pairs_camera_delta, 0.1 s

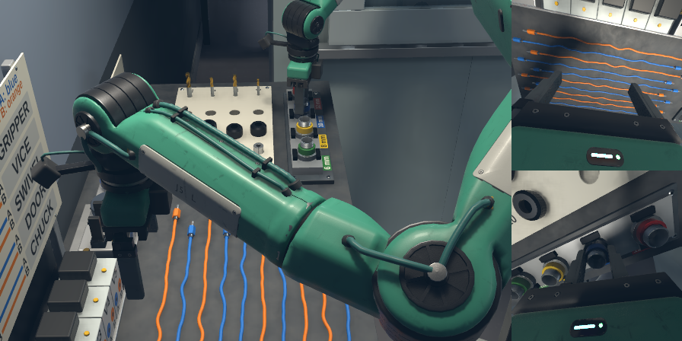R 107 -155 1500, 2 81 59, 26 -57 78, 35. L -143 107 812, 3 81 59, 1 -59 81, 110. Base. Camera 1676, -2 -81 -59

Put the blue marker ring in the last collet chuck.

R: position x=+0 y=+4 z=+3 rotation rx=+0.0 ry=-0.1 rz=+0.1 grip=-12 | L: position x=+0 y=+0 z=+0 | base forward=+0 left=+0 turn_left=+0.0
